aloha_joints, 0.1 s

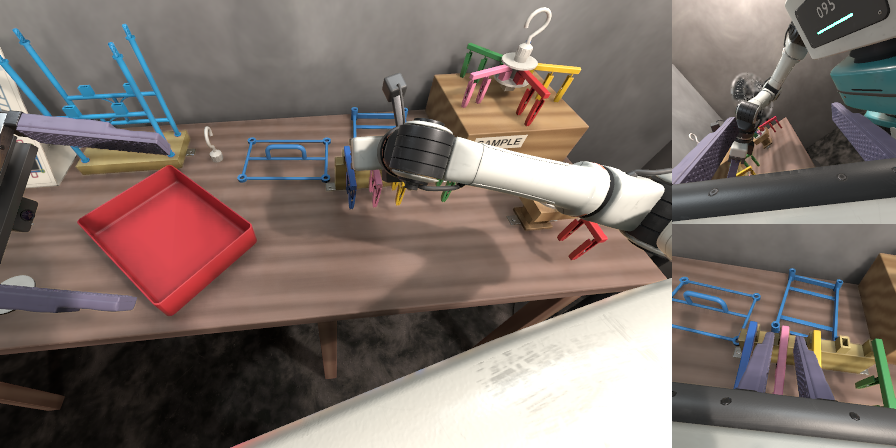R joints 47 49 -59 121 -164 85 74, 565 -258 133, 75 -18 -63, -24 -97 -1, 28. L joints 35 38 -20 102 -45 89 -83, 351 83 325, -40 -92 -7, -83 39 -40, 128. Torso joints 372. Base. Head -20 53. Camera 140 -25 533, 57 -20 -80, -34 -94 0
[0.613, 0.657, -0.341, 1.784, -0.786, 1.556, -1.457, 1.00, 0.820, 0.859, -1.038, 2.103, -2.862, 1.478, 1.287, 0.22, 0.372, 0.000, 0.000, 0.000, -0.343, 0.926]

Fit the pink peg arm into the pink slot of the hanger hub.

[0.613, 0.657, -0.341, 1.784, -0.786, 1.556, -1.456, 1.00, 0.875, 0.877, -1.135, 2.064, -2.861, 1.422, 1.341, 0.22, 0.372, 0.000, 0.000, 0.000, -0.343, 0.926]
